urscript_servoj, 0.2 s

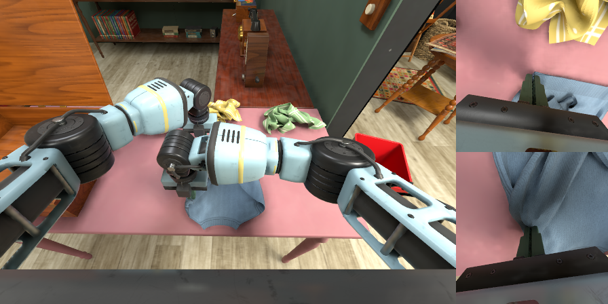R joints 95 -5 -91 79 -110 86 -95, 427 110 17, -1 2 -100, -1 -100 -2, 2. L joints 102 7 -91 45 83 -78 39, 636 91 15, 0 -1 -100, -1 -100 1, 3. Torso joints 416. Base. Head 0 52. Camera 183 0 536, 62 0 -79, 0 -100 0
servoj([1.6529, -0.0828, -1.5800, 1.3706, -1.9234, 1.5058, -1.6636]) # right
rq_move(250) # right
servoj([1.7774, 0.1152, -1.5915, 0.7863, 1.4414, -1.3603, 0.6784]) # left
rq_move(248) # left
set_torso([0.416])
set_base([0.000, 0.000, 0.0000])
set_head([-0.0002, 0.9080])

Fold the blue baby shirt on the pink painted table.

servoj([1.6516, -0.0815, -1.5820, 1.3682, -1.9234, 1.5061, -1.6659]) # right
rq_move(242) # right
servoj([1.7761, 0.1103, -1.5913, 0.7791, 1.4415, -1.3595, 0.6760]) # left
rq_move(247) # left
